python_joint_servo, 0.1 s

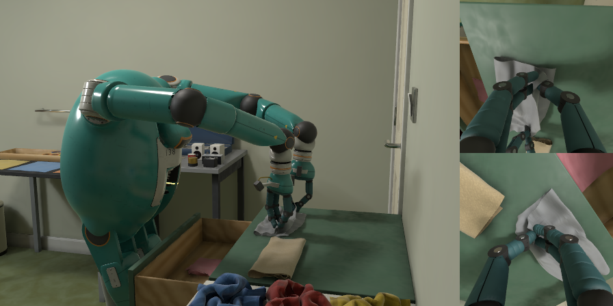R joints 89 43 -93 79 98 -68 -85, 511 -136 854, -3 4 -100, -74 68 5, 0, tips 0 -9 146, 12 3 148, -12 4 146. L joints 85 26 -79 58 -86 79 47, 534 43 853, -9 -8 -99, 100 0 -9, 0, tips 0 4 147, 12 -4 148, -12 -5 147. Torso joints 488. Base. Camera 758 -1509 1299, -27 95 -17, 96 27 -1
right.servo_j([1.559, 0.758, -1.625, 1.387, 1.708, -1.189, -1.490])
right.gripper.move(0.000)
right.move_thumb(0.000, -0.009, 0.146)
right.move_index(0.012, 0.003, 0.148)
right.move_middle(-0.012, 0.004, 0.146)
left.servo_j([1.482, 0.450, -1.375, 1.009, -1.503, 1.376, 0.829])
left.gripper.move(0.000)
left.move_thumb(0.000, 0.004, 0.147)
left.move_index(0.012, -0.004, 0.148)
left.move_middle(-0.012, -0.005, 0.147)
torso.move(0.488)
base.move(0.000, 0.000, 0.000)

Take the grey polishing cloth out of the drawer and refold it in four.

right.servo_j([1.549, 0.764, -1.625, 1.393, 1.702, -1.179, -1.491])
right.move_thumb(0.000, 0.005, 0.139)
right.move_index(0.012, -0.010, 0.142)
right.move_middle(-0.012, -0.005, 0.142)
left.servo_j([1.476, 0.448, -1.377, 1.006, -1.507, 1.370, 0.825])
left.move_thumb(0.000, -0.013, 0.138)
left.move_index(0.012, 0.009, 0.141)
left.move_middle(-0.012, 0.006, 0.142)
